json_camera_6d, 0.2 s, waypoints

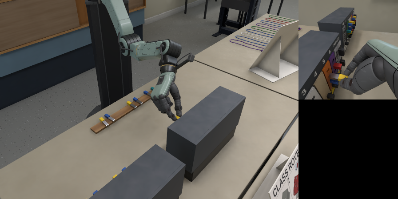R 99 59 930, 40 90 16, -73 42 -54, 1, tips 21 41 149, 21 69 151, 8 54 75, -14 51 68. Base. Camera 754, 0 -80 -60
{"arm": {"position": [0.099, 0.059, 0.930], "rotation": [0.558, -0.102, -0.823, -0.725, 0.422, -0.544], "gripper": 0.001, "thumb": [0.021, 0.041, 0.149], "index": [0.021, 0.069, 0.151], "middle": [0.008, 0.054, 0.075], "ring": [-0.014, 0.051, 0.068]}, "base": [0.000, 0.000, 0.000]}

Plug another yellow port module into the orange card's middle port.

{"arm": {"position": [0.104, 0.062, 0.926], "rotation": [0.558, -0.102, -0.824, -0.725, 0.422, -0.544], "gripper": 0.000, "thumb": [0.023, 0.058, 0.144], "index": [0.024, 0.052, 0.144], "middle": [0.008, 0.054, 0.076], "ring": [-0.014, 0.051, 0.068]}, "base": [0.000, 0.000, 0.001]}
